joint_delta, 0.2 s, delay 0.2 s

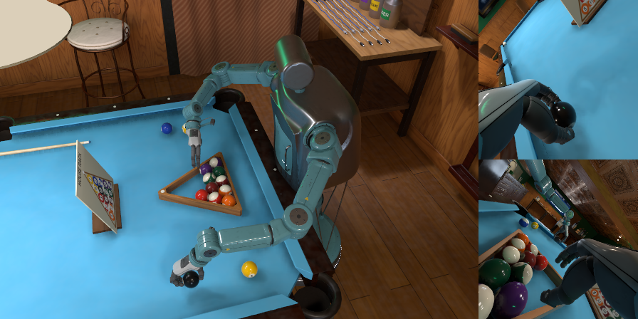R joints 74 50 -78 104 113 -33 -48, 499 -75 862, 9 41 -91, 21 88 42, 63, tips 15 7 124, 21 86 125, 4 85 125. L joints 76 52 -61 61 74 -63 -5, 629 438 822, -17 3 -98, -97 17 17, 51, tips 15 -13 124, 21 -80 125, 4 -78 125. Torso joints 222. Base. Camera 684 1186 2063, -20 -70 -68, -96 27 1

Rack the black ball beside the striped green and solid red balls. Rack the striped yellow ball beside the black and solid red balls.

R482624542501581409412499t500500500i500500500m500500500 L535502484659450397683485t501486498i499510499m500505499
